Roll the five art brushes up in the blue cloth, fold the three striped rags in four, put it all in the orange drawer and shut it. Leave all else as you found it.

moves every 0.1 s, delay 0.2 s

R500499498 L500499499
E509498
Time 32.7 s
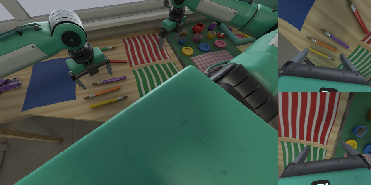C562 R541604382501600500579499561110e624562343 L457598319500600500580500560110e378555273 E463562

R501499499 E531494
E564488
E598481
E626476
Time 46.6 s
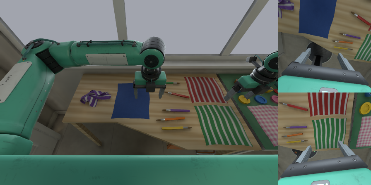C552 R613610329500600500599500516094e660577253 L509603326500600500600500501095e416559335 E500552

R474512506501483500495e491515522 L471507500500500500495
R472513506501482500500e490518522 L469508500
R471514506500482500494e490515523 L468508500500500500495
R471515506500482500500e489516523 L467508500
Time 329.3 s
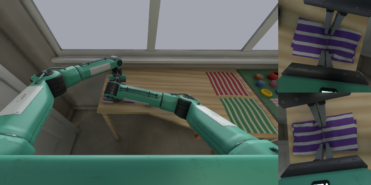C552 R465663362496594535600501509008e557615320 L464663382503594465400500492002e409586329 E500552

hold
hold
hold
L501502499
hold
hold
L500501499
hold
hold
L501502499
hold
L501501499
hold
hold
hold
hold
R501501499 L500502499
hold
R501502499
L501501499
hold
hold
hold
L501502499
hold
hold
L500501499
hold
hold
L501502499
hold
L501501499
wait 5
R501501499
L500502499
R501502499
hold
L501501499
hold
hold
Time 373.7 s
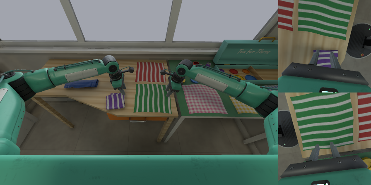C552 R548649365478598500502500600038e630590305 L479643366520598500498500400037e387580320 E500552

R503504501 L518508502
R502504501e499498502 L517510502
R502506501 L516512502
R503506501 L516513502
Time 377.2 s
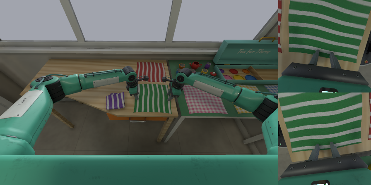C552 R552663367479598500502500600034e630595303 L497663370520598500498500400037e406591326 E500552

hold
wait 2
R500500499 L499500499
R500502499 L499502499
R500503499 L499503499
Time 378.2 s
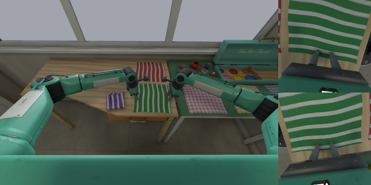C552 R552664367479598500502500600037e629595304 L497664371520598500498500400035e407592326 E500552

L499503499
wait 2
R500503499500500500490 L499503499500500500490
L499503499500500500490
hold
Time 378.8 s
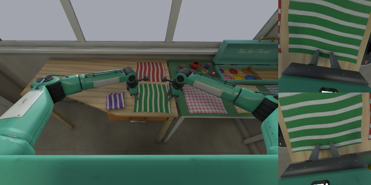C552 R552664367479598500502500600035e629595304 L497663371520598500498500400027e407592326 E500552

hold
R499502499500500500490 L499503499500500500492
hold
R500503499
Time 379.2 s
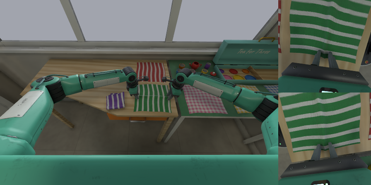C552 R552664367479598500502500600017e629595304 L497663371520598500498500400019e407592326 E500552

hold
R500503498500500500491 L499503499500500500491
R500502499500500500492
R500503499
hold
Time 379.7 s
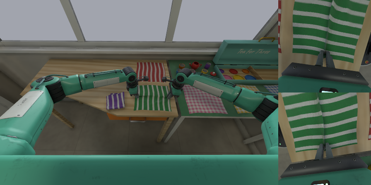C552 R552664367479598501502500600008e629595304 L497663371520598500498501400009e407592326 E500552

R500503498499500499495 L499503499499500500495
L499503499499500500495
R500503499500500500500
hold
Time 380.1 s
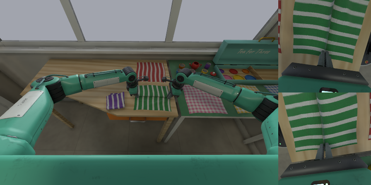C552 R552664367479598500502500600003e629595304 L497663371521598499498500400003e407592326 E500552

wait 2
R500502499500500500490 L499504499
R500503499
L499503499
hold
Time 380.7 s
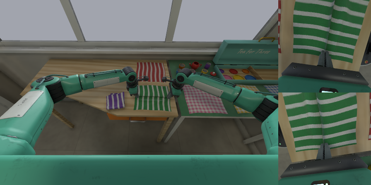C552 R552664367479598500502500600002e629595304 L497663371521598499498500400003e407592326 E500552

hold
hold
hold
hold
hold
hold
hold
L499504499
hold
L499503499
hold
hold
hold
hold
hold
hold
hold
L499504499
hold
L499503499
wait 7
L499504499
hold
L499503499
hold
hold
hold
hold
hold
hold
L499504499
hold
L499503499
hold
hold
hold
R500502499
R500501499 L499502499
R500500499 L499500499
R499498499 L499499499
R499497499 L499497499
R500495499 L499495499
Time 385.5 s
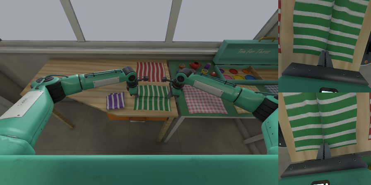C552 R552663367479598500502500600002e629595303 L497663370520598499498500400003e406592326 E500552

R500494499 L500494499
R500493499 L500493499
R499492500 L500492499
R499491500 L499491500
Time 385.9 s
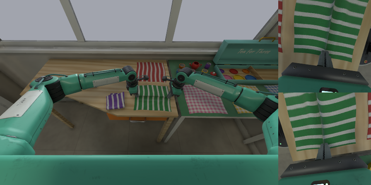C552 R552662367479598500502500600002e630594303 L497661370520598499498500400003e406591326 E500552

R499490500 L499490500
R500489500 L499489500
R499488501 L500488500
R499488501 L500488501
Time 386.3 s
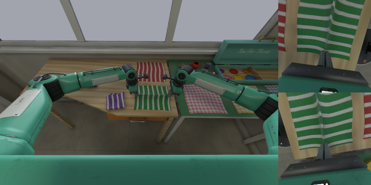C552 R552658367479598500502500600002e630593303 L497658371520598499498500400003e405589326 E500552

R499487501 L499488501
R500487502 L499488501500499500500
R499487502 L499487501
R499487502 L499487501
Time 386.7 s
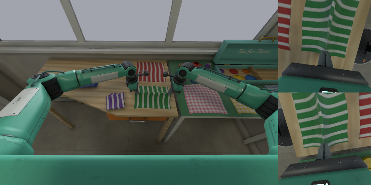C552 R552653368479598500502500600002e631591304 L497653371521598499498500400003e405587327 E500552

R499487502 L499487502
R500487502499499500500 L500487502
R500488502 L500488501
R499488503 L499489501500499500500
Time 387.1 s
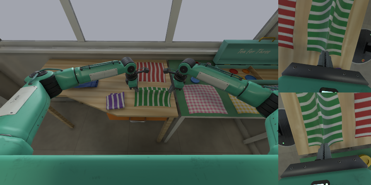C552 R552647369479598499501501600002e630589305 L497647373520598499499500400003e405585327 E500552

R499489502 L499489502
R499490502 L499490502
R499490504501499500500 L500491503e501493502
R499491505 L499491503
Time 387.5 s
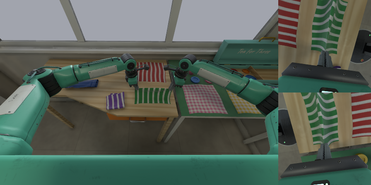C552 R552643371479598499501501600002e630588306 L497643373520598500499500400003e405583328 E500552

R500491506 L499491504500499500500
R500491507500499499500 L500491505
R500490509 L500491507500499500500
R499491510500499500500 L499491508501499500500
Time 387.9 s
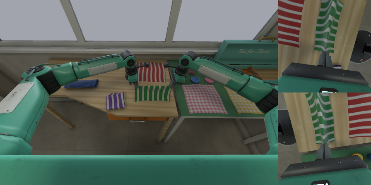C552 R552640374479598500499500600002e629586308 L497640376521598500500500400003e405580329 E500552

R499491510500499500500 L499491508501498500500
R500491510500499500500 L499491508
R500491510500499500500 L500492508500499500500
R500492510500499500500 L500492508500499500500
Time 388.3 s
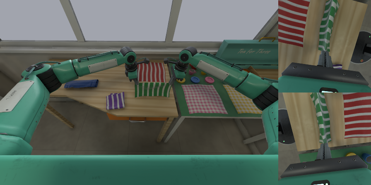C553 R552637379479598499498501600002e627585311 L497636380520598501502500400003e407579330 E500552

R499493510500498500500 L499493507500498500500
R499493509e493494508 L499493506
R499494507 L499494505
R500495505 L499495504
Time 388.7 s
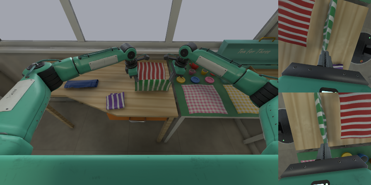C553 R552634383479598498496501600002e624583313 L497634383520598501504500400003e408577330 E500552

R500497503501499500500 L499497503500499500500
R500497503 L500498502
hold
hold
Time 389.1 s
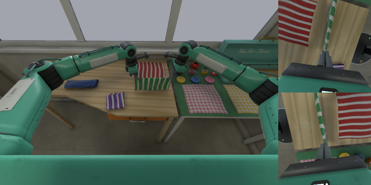C553 R552633385479598499495500600002e623582314 L497633384520598501505500400003e409577331 E500552

hold
hold
L499499499
hold
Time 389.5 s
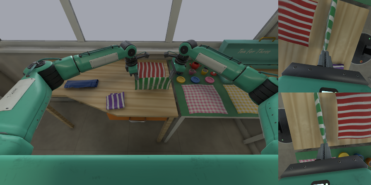C553 R552633385479598499495500600002e623582314 L497633384520598501505500400003e409577331 E500552

hold
hold
hold
hold
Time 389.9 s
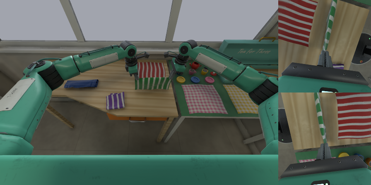C553 R552633385479598499495500600002e623582314 L497633384520598501505500400003e409577331 E500552

hold
hold
hold
hold
hold
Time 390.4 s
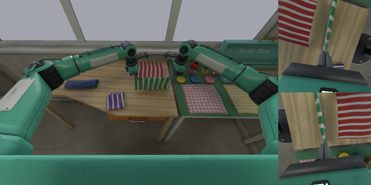C553 R552633385479598499495500600002e623582314 L497633384520598501505500400003e409577331 E500552

hold
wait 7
R499499498
R499500497 L499500497
R499501495 L498501494
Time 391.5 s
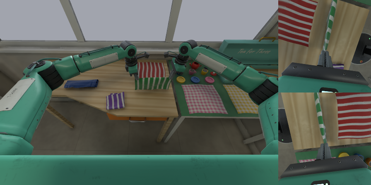C553 R552633385479598499495500600002e623582314 L497633384520598501505500400003e409577331 E500552

R499502492 L498502492
R498503490 L498503491
R498504489 L498504489
R498504489 L498504489500501500500
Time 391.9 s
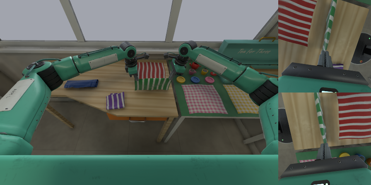C553 R552634383479598499495500600002e624583313 L497634382520598501505500400003e407577330 E500552

R498504488 L498504489
R498504488 L498504489
R499504489 L498505489
R499504490 L498505489501500500500
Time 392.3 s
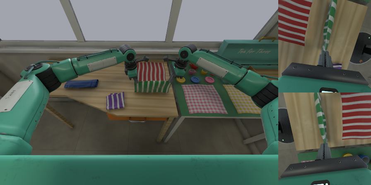C553 R551636378479598499495500600002e626584311 L496636378520598501504500400003e405579329 E500552

R499504490501501500500 L499504490502500500500e495500498
R499504489503500500500 L499503489503500500500
R499504489504500500500 L499503489503500500500
R499504489504500500500 L499504489503500500500
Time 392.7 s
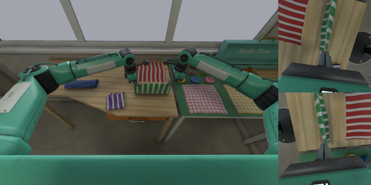C553 R551638374479598500496499600002e629585308 L496638374520598503504502400003e403579328 E500552

R499504490504500500500 L498504490504500499500
R498504490504500500500 L498504490505500499500
R499505489504500499500 L498504489505500500500
R499505490505500499500 L499504489504500500500
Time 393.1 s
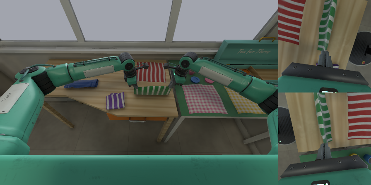C553 R551640370479598506496493600002e632586305 L495640370521597508504507400003e399581326 E500552

R499505490505500500500 L499506490504500500500
R499506489505500500500 L499507490505500500500
R500507489505500500500 L499507489506500500500
R499507488506500500500 L499507488506500500500
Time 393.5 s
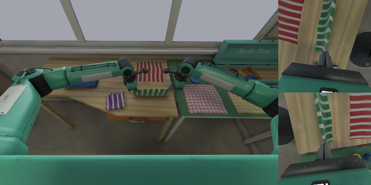C552 R550643366479597513496486599002e635588302 L495643366521597514504514401003e397582325 E500552

R499508488507499500500 L499508488507500500500
R499509488508500500500 L499509488508500500500
R499509488508500500500 L499509488508500500500
R499510488508500500500 L499509488508500500500
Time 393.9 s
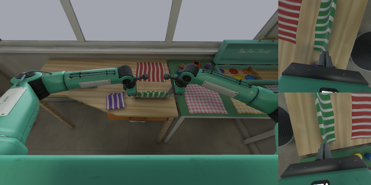C552 R550646362479596521495477597002e638589297 L495646362521595524504523403003e395585323 E500552

R499510488508500500500 L499510488508500500500
R499510488508500500500 L499510488508500500500e497507496
R500510488508500500500 L499510488508500500500
R500510489508500500500 L499510488508500500500
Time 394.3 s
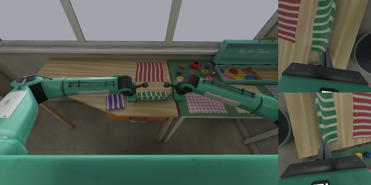C552 R550650357479592532496466594002e641592292 L495651357520592534504534406003e393588321 E500552

R499510489508499500500 L499510489508500500500
R499509490508499500500 L498509490508500500500
R500509490508500500500 L499508490507500500500
R500508491507500500500 L499508491507500500500
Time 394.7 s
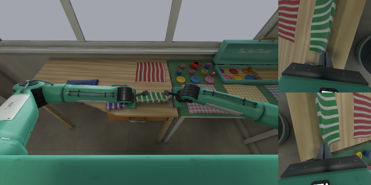C552 R550655353479588542495456590002e643594286 L495655353520587545504545411003e392593319 E500552

R499507492506500500500 L499507492506500500500
R499506493505500499500 L499506493505499500500
R499505493505500499500 L499505494505500500500
R500504495504500500500 L500504494504500500500
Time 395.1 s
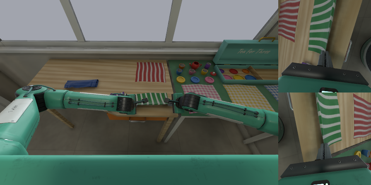C552 R550658350478584550495448585002e644597282 L494658350520583552504553415003e392597317 E500552

R500502496503500500500 L499502496503500500500
R500501498 L499501498
L499501499
hold
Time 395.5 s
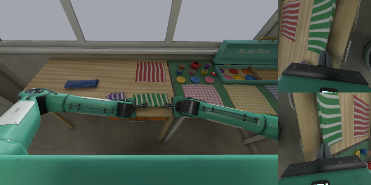C552 R550660348479581555495443582002e644599281 L494660348520580557504557418003e392599316 E500552

hold
hold
R499499499501500500510 L499499499500500499505
R499499499501500500505
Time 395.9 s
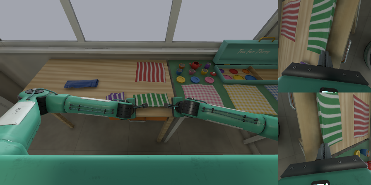C552 R550660348479581555495443582002e644599281 L494660348520580557504557418003e392599316 E500552

R499499498500500500507 L499499498500500500504
hold
hold
R500499499 L500499499
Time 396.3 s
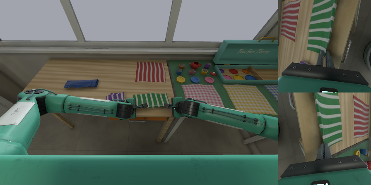C552 R550660348479581555495443582009e644599280 L494660348520580557504557418009e392599315 E500552

R500498499500500500504 L500498499501500500504
R500498498
R499498498500500500504 L499499498500500500505
R499498498 L499499498
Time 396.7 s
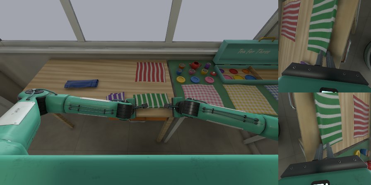C552 R550660348479581555495443582013e644598280 L495660348520580557504558418013e392600316 E500552

R499498497e500497502 L499498497
R500498496 L500497496
R500497494500500500504 L500497495500500500503
R499497492 L500496493
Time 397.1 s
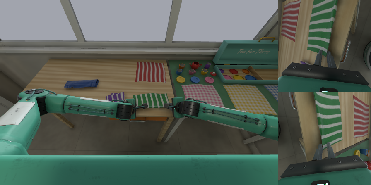C552 R550660347479581555495443582021e645598280 L494660347520580557504557418021e392600315 E500552

R499496491 L499496491
R499495491 L499495491
R499494491501500500503 L499495491500500500504
R500495491 L500494491
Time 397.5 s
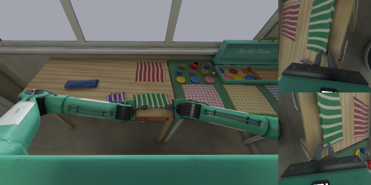C552 R550658343479581555495443582024e646597279 L494658344520580557504557418025e392600315 E500552

R500495492 L500495492
R500494494 L500495494
R499494497499500500503 L499495495500499499503e500496502
R499493499497499500500 L499494496498498499500e500496503
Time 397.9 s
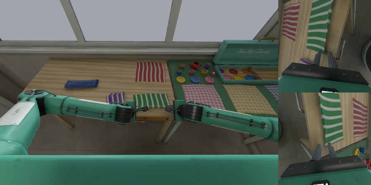C552 R550657341479581555496443582024e646597278 L494657341520580557504557418025e392600315 E500552

R500492501495498499500 L500493497496497498500
R501491503493496499500 L500493498493495497500
R502491504490495499503 L500493498491493496500
R502491505488494499500 L500493498489492495500
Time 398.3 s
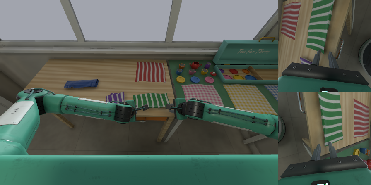C552 R550653342477585547492450586030e647594280 L495654340520583552511551414028e392599316 E500552

R503490506487494498500 L501492497488491495504
R502489507485493498500 L501492498486490494500
R502489507484492498500 L501492498486489494500
R502489506485492499500 L500492498486489494500
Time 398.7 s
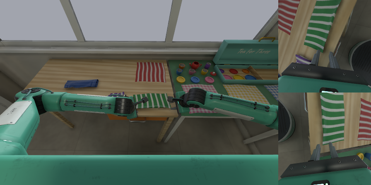C552 R551650344476592530483466592030e646588286 L495651339521589541524536410032e391598316 E500552

R502490505485493499504 L500493498486489494500
R503491505485493499500e490492519 L500494498486490494500
R502492505487494499500 L500495498488491495503
R501492504489494499500 L500495499490492496500
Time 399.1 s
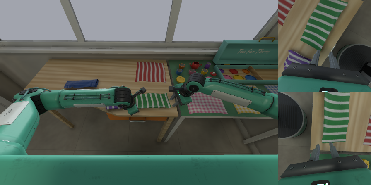C552 R553646347476597507472487595034e643585292 L495648339523594525541514410032e390599315 E500552

R501494502492496499500 L500496499492494496505
R501496502494497499500 L500496499495496497500
R500498501497498499503 L500498499497498499500
hold
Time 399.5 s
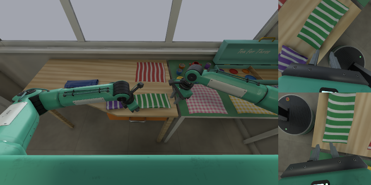C552 R553644348477597492466500594035e640584297 L496647338527595516550501413037e390599314 E500552

R500499499 L500499499
hold
hold
hold
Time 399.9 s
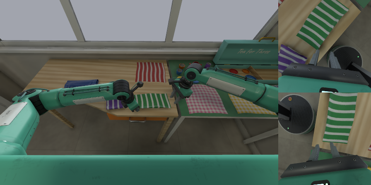C552 R553644348478597491465500594037e639584298 L496647338527595515550500413037e390599314 E500552

hold
R498499504500497500500 L500499500500497500500
R496499508499493500500 L502499500500494500500
R494499512499490500500 L503500500500491500500
R493499513500488500503 L504500500500490500503e507502503
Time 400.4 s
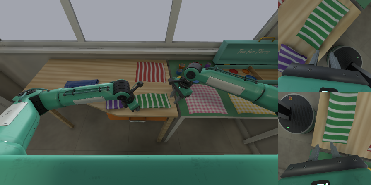C552 R553644351478597489459501591037e638584299 L496647339526595517555500416037e391600314 E500552

R492499515500486500500 L505499500500488500500
R492498516500484500500 L505499500500487500500
R491498517500483500500 L505499501499486500500
R489498518499482501500 L507499501499486500500
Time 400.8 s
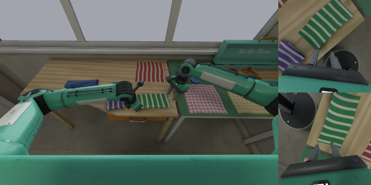C552 R549644358480597485441501581040e632585306 L498647339522595521569500427040e394601315 E500552

R489499518499482501500 L507499502500485500500
R489499519500482500500 L508499501500485501500
R489499518500481500503 L508499501499484501503
R488499518500481500500 L508499501499484500500
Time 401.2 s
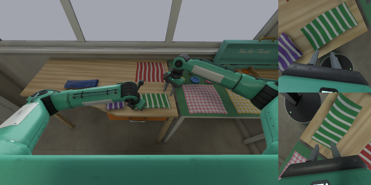C552 R546645365484596479424501565040e623585314 L501647340517596524581500441040e400604317 E500552

R488499517500482500500e475494519 L508500502500484500500
R488498516500482500500e475493518 L508499502500485500500
R488498515500482500500 L509499502500486500500
R488499513500484500500 L508499503500486500500
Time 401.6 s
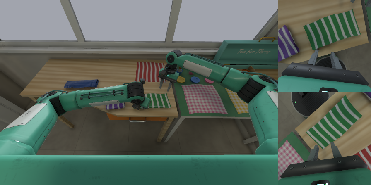C552 R540644373490596474408501539043e613583321 L505647341511596526593499464043e408608318 E500552

R488499511500485500503 L509499502500487500500e517502504
R489499509500486500500 L508499503500488501504
R489498506500488500500 L509499503500490500500
R489499503500491500500 L508499502500491500500
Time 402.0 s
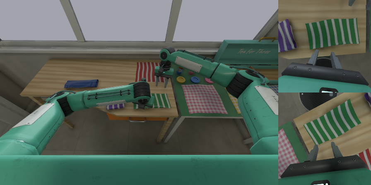C553 R536645377495596473402501521046e604582326 L509647342506596528598500479047e414609319 E500552

R489500499500492500500 L508500502500492500500
R488503496500492500500 L509502503500493500500
R487506494500493500500 L511505505500493500500
R487509492500494500500 L511506506500494500500
